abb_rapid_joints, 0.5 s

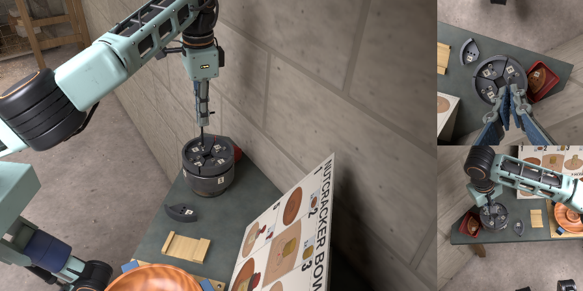R joints 12 64 95 76 -65 101 -138, 511 270 199, 0 0 -100, -43 90 0, 4. Torso joints 242. Base. Camera 670 -415 674, -14 77 -62, 99 16 -1
MoveAbsJ [12.0,63.6,95.0,75.8,-65.2,100.6,-138.2], vmax, fine, tool0;
g_MoveTo 3.6;
Set_torso [242.1];
Set_base [0.0,0.0,0.0];

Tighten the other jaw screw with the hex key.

MoveAbsJ [12.0,64.6,95.7,76.4,-66.3,100.9,-147.7], vmax, fine, tool0;
g_MoveTo 0.0;
Set_base [0.0,0.2,0.0];
